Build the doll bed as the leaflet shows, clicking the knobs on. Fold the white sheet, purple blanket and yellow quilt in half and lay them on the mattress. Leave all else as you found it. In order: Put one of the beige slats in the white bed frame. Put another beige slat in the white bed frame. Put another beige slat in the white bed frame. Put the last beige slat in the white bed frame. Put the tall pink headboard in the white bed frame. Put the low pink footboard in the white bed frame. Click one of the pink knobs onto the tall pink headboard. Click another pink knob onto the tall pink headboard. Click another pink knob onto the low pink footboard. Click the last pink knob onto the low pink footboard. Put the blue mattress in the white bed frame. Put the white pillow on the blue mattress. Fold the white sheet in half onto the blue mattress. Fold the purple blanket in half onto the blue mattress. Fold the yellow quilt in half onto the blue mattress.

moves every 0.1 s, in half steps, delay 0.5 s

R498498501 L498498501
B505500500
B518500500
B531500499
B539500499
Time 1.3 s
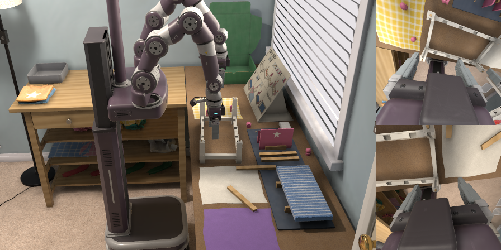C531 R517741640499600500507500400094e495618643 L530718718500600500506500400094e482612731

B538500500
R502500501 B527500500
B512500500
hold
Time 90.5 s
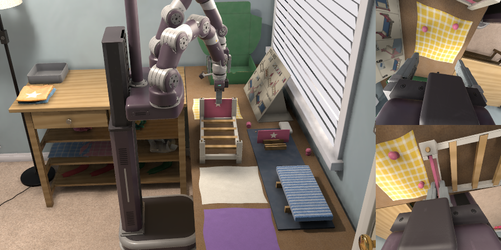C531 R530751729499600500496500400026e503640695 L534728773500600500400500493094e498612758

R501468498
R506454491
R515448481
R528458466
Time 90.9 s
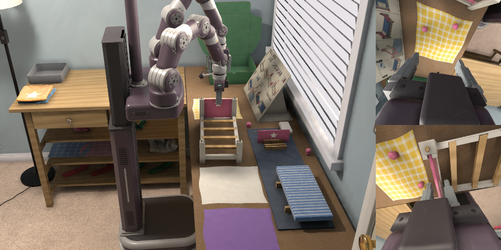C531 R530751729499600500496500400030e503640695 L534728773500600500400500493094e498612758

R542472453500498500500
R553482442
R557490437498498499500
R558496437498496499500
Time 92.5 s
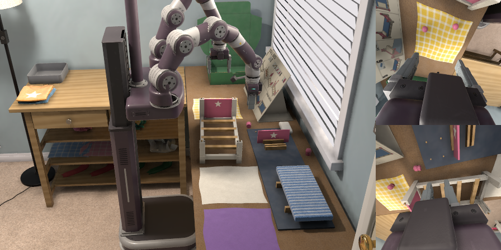C531 R568741695499600500500500400030e521638674 L534728773500600500400500493094e498612758

R540540476501500498503
R527532485501500498500
R514520493
R505510497
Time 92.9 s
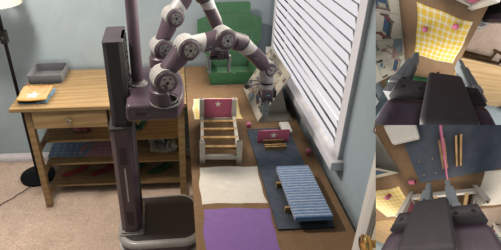C531 R582745683499600500502500400033e530646668 L534728773500600500400500493094e498612758

hold
hold
hold
hold
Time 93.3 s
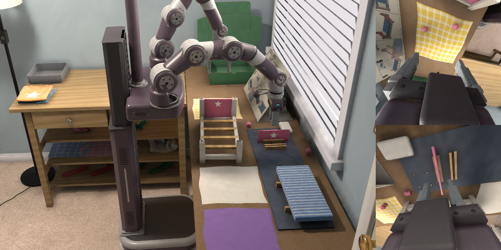C531 R591753678499600500502500400045e536656666 L534728773500600500400500493094e498612758

hold
R500498500
hold
R498498499
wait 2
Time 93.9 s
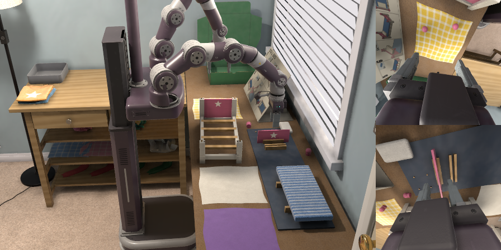C531 R592755678500600500502500400045e537658666 L534728773500600500400500493094e498612758

R498504499500500500503
R498512499500500500494
R499522498
R501528498500500500496
R501532498
R500534500501500498496
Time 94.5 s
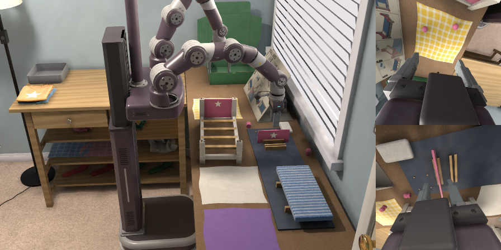C531 R592755678500600500502500400045e537658666 L534728773500600500400500493094e498612758

R500532500
R499526498
R499516498
R500510500
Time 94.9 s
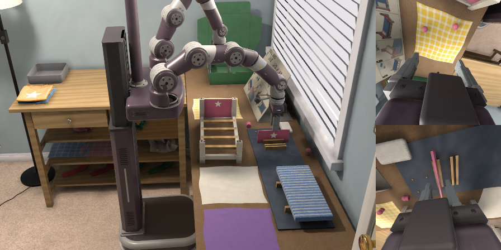C531 R593761678499600500502500400035e538662666 L534728773500600500400500493094e498612758

R498504499
R498500499500500500503
hold
hold
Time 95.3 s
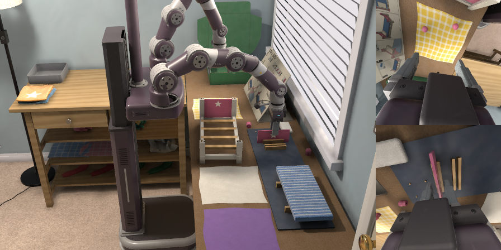C531 R593767678500600500502500400031e539667666 L534728773500600500400500493094e498612758

R499498498500500500496
hold
hold
hold
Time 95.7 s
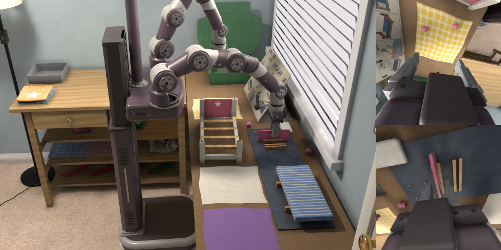C531 R593768678500600500502500400034e539669666 L534728773500600500400500493094e498612758

R498498499500500500485
hold
hold
hold
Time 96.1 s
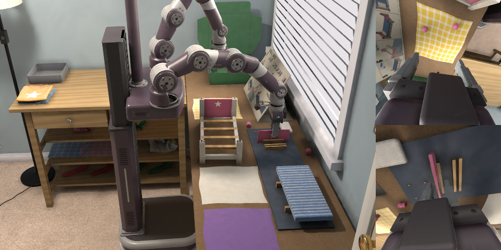C531 R593768678500600500502500400030e539669666 L534728773500600500400500493094e498612758

R498498499500500500485
hold
hold
hold
hold
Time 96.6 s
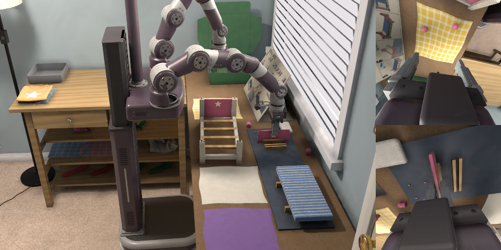C531 R593768678500600500502500400015e540669666 L534728773500600500400500493094e498612758

hold
R498484499
R497468497
R497450497
R495436496
R485430494500500500500
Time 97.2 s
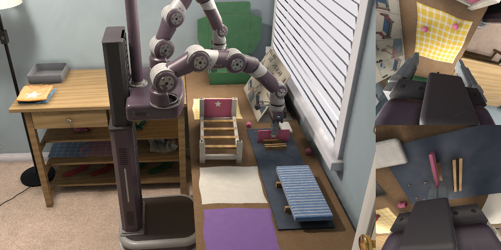C531 R593768678499600500502500400005e540669666 L534728773500600500400500493094e498612758

R476430489
R466432487
R459436483
R454444479
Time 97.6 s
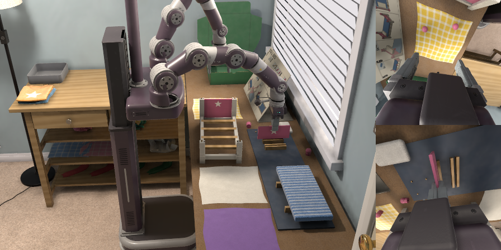C531 R593761678500600500502500400005e538664666 L534728773500600500400500493094e498612758

R450448476
R444462470499502502500
R437476464
R434486461499502502500
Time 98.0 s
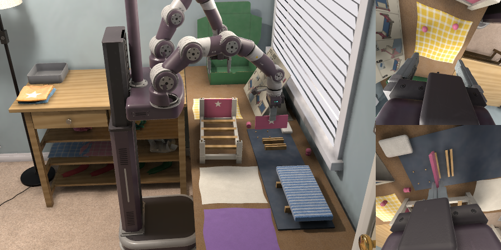C531 R587746675501600500502500400005e533649664 L534728773500600500400500493094e498612758

R434492459499502502500
R434494459499502502500
R432494459499504502500
R430494458
